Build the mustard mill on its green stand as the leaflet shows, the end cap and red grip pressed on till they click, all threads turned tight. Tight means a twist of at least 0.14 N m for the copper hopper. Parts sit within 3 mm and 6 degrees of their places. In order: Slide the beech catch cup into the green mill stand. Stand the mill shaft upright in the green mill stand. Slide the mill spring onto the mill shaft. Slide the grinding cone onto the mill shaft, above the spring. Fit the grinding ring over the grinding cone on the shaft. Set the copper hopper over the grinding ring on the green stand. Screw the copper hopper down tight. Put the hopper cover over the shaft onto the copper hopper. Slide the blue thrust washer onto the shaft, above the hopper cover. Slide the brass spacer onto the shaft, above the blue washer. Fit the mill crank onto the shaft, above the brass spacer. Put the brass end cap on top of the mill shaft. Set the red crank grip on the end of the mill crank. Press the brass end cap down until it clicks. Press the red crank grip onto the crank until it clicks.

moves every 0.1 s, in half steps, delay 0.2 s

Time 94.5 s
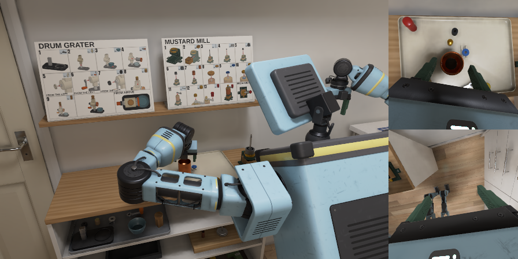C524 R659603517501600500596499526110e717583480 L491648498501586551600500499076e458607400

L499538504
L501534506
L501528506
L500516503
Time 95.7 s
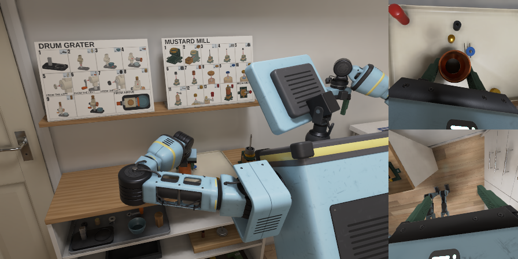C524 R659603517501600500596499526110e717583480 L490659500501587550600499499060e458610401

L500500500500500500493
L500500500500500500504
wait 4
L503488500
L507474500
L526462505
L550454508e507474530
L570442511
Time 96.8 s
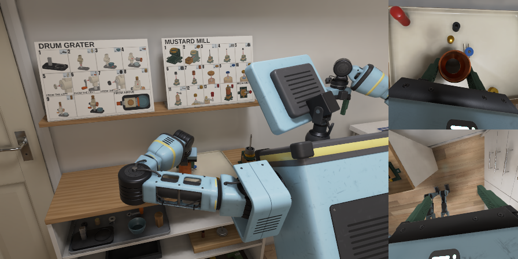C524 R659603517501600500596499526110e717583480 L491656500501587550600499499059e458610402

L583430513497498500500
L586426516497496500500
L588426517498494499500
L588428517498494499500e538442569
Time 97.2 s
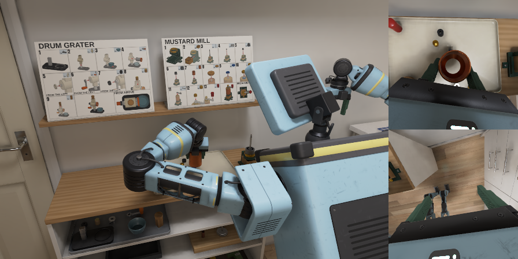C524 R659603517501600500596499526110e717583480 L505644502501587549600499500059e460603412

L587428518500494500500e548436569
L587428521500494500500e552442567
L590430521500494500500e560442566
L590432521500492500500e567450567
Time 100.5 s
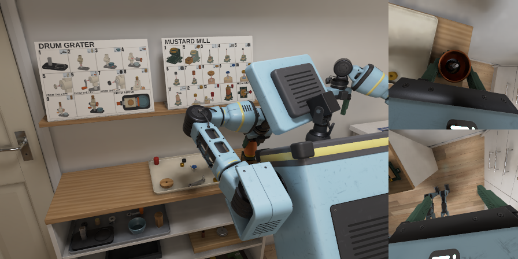C524 R659603517501600500596499526110e717583480 L569640516487586550597500526060e504585462

L500462500
L501452498
L501450498
L500450500e506472489
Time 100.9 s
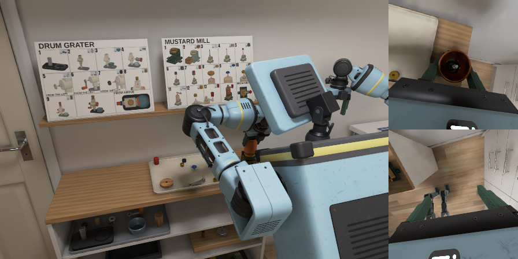C524 R659603517501600500596499526110e717583480 L569636516488587548597499526059e504584461

L500452500
L500452500
L500452500
L500454500
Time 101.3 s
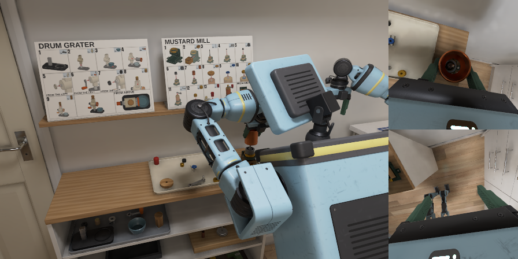C524 R659603517501600500596499526110e717583480 L569625516488587548597499526059e504579459

L500458500
L498464499
L500478500
hold
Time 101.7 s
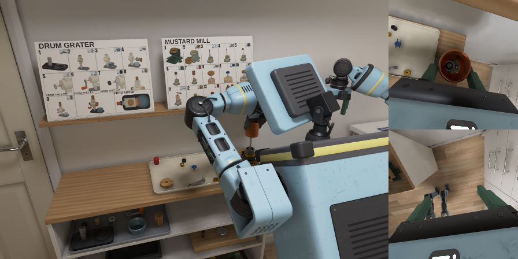C524 R659603517501600500596499526110e717583480 L569615516488587548597499526059e506575457

hold
hold
hold
L501512498
L501526498e499504502
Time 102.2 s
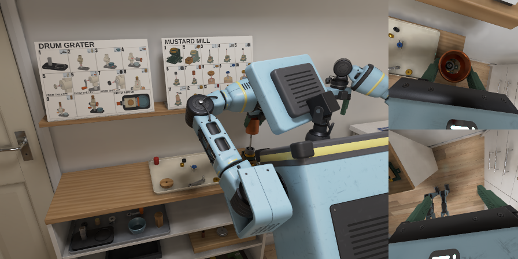C524 R659603517501600500596499526110e717583480 L569613516488587548597499526059e506574457

L500536500
L500542500
L498554499
L500562500
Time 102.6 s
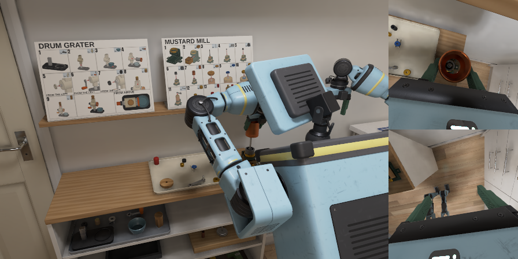C524 R659603517501600500596499526110e717583480 L569617516488587549597499526059e505575457

L500566500
L500562500e500522510
L500548500
L501534498
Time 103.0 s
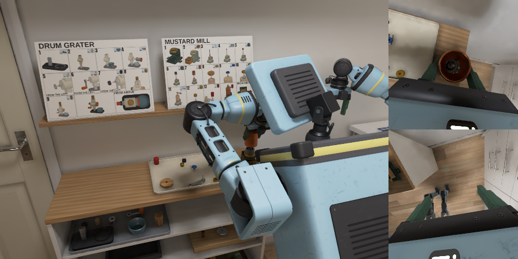C524 R659603517501600500596499526110e717583480 L569631516488587548597499526059e504582460

L501528498
L500524500
L500516500499500502500
hold
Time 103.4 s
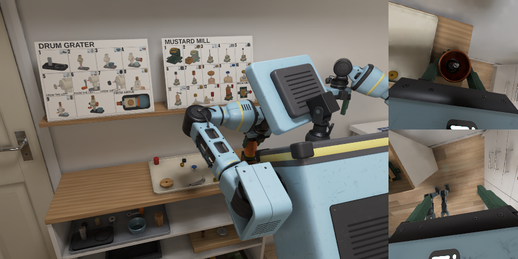C524 R659603517501600500596499526110e717583480 L569640516488587549597499526060e504585461

hold
L498514499
L498512499
L498498499
L498482499
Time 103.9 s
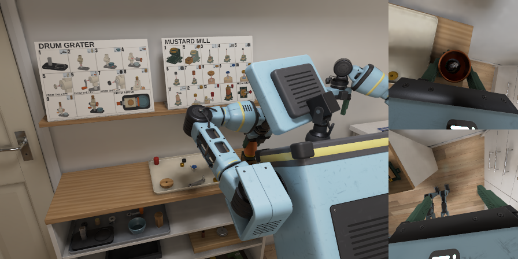C524 R659603517501600500596499526110e717583480 L569640516487586549597500526059e504585462

L498462499
L501450498
L501450498
L500452500
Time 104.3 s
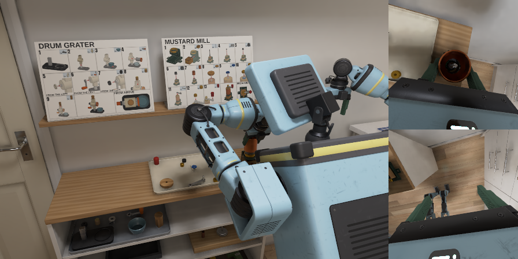C524 R659603517501600500596499526110e717583480 L569635515488587548597499526059e504584461

L499452502e504474488
L500452500e506474489
L501452498e506476489
L501454498
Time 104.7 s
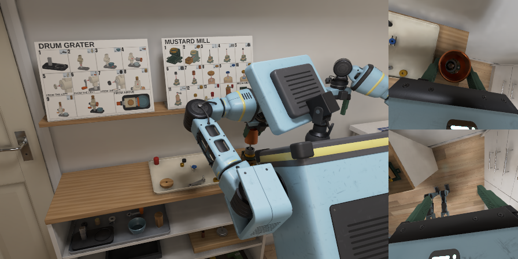C524 R659603517501600500596499526110e717583480 L569624516488587548597500526059e505579459

L500458500
L500464500
L499478502
hold
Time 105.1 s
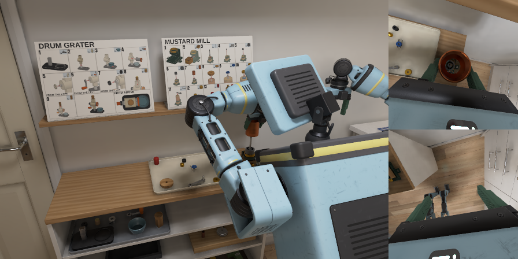C524 R659603517501600500596499526110e717583480 L569614515488587548597500525059e506574457

hold
hold
hold
L500512500
L499526502
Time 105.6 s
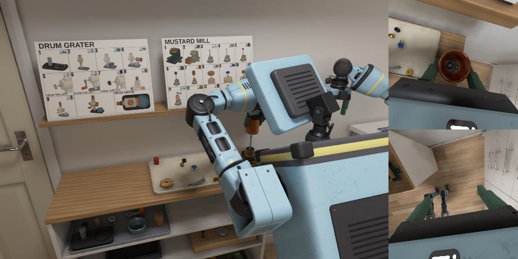C524 R659603517501600500596499526110e717583480 L569613516488587548597500526059e506573456

L499536502
L500542500
L500554500e494518508
L500562500e491522508
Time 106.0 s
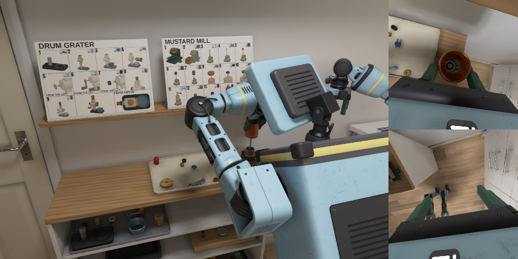C524 R659603517501600500596499526110e717583480 L569619516488587548597500526059e506576457

L500566500e494526511
L500562500
L500550500
L500536500
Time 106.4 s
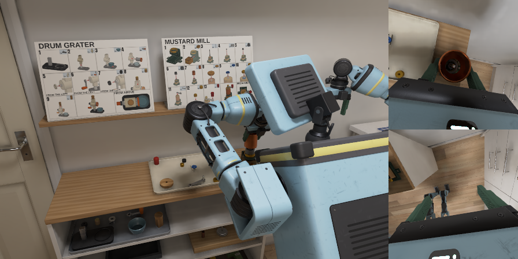C524 R659603517501600500596499526110e717583480 L569633516488587548597500526059e504581460

L501528498
L501522498
L500514500
L502504501501500498500
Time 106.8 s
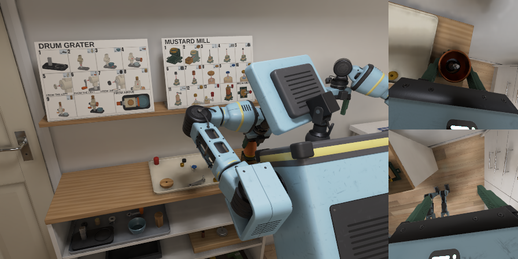C524 R659603517501600500596499526110e717583480 L569640516487587548597500526059e504585461

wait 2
L502504501500500500514
hold
L502504501
hold
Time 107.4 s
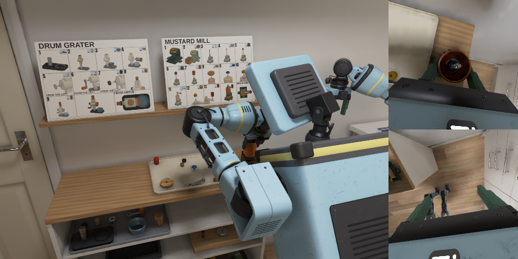C524 R659603517501600500596499526110e717583480 L569641516487586549597500526063e504586462

hold
hold
hold
L498500499489484494500
L497500498477464490500
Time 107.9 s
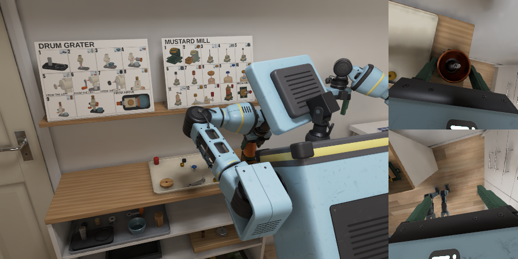C524 R659603517501600500596499526110e717583480 L569642516487586549597500526073e504586462

L497500498466444482500e529506517
L500500497458428473500
L502498497460420464500
L505498496466418462500e500522507
